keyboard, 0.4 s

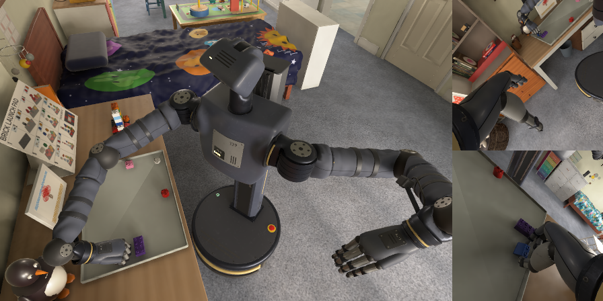R -347 872 296, 0 100 0, 92 0 39, 19, tips 15 22 124, 15 69 125, 7 43 74, -10 40 66, -21 39 59. L 339 618 218, 0 100 0, 98 0 18, 96, tips 15 12 123, 21 -106 124, 4 -106 125, -13 -107 122, -28 -104 102. Base. Camera 902, 1 74 67, 100 -2 0

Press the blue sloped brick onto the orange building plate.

R> f2 x19 thumb 3 30 -10 index 5 -30 -12 middle 0 0 -3 ring 0 0 -3 little 0 0 -2
